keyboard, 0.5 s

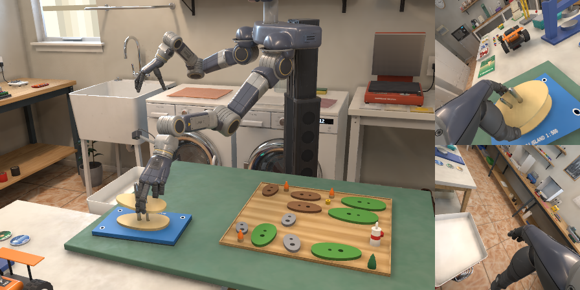R -312 379 1900, 0 100 0, -98 0 -21, 96, tips 15 -12 123, 21 106 124, 4 106 125, -13 107 122, -28 104 102. L -224 567 1142, -12 99 3, 27 1 96, 83, tips 15 -1 124, 24 -101 126, 6 -98 125, -11 -43 56, -22 -42 51. Base. Camera 657, -1 33 94, 100 3 0

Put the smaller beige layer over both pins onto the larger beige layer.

L> f29 i1 j3 x15 thumb 0 1 1
